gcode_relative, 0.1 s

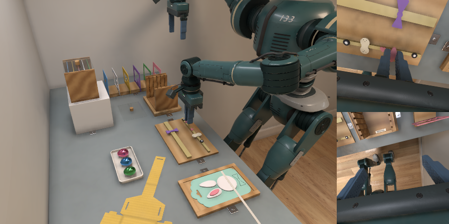R 389 -245 304, 0 0 -100, 0 -100 0, 110. L 453 25 53, 1 0 -100, -1 -100 0, 12. Base. Camera 803 724 575, -30 -79 -53, -93 36 -1

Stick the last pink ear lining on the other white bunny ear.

T2 G91 G1 X4.5 Y20.1 Z0.0 A0.0 B-0.2 C-0.9 S8.9
